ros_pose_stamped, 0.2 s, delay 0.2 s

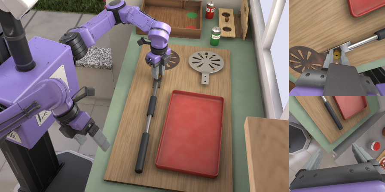R 408 -159 186, 41 11 -90, 90 -16 40, 94. L 407 353 45, 0 0 -100, -37 -93 0, 24. Camera 793 -631 969, -30 64 -71, 91 41 -1
right_pose: {position: {x: 0.4079, y: -0.1585, z: 0.1855}, orientation: {x: 0.735, y: 0.642, z: 0.196, w: 0.098}}
right_gripper: {position: 0.0940}
left_pose: {position: {x: 0.4066, y: 0.3529, z: 0.0445}, orientation: {x: -0.982, y: 0.187, z: 0.001, w: 0.000}}
left_gripper: {position: 0.0238}

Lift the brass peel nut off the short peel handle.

right_pose: {position: {x: 0.4075, y: -0.1588, z: 0.1853}, orientation: {x: 0.735, y: 0.642, z: 0.196, w: 0.099}}
left_pose: {position: {x: 0.4067, y: 0.3530, z: 0.0555}, orientation: {x: -0.993, y: 0.118, z: 0.002, w: 0.000}}
left_gripper: {position: 0.0000}
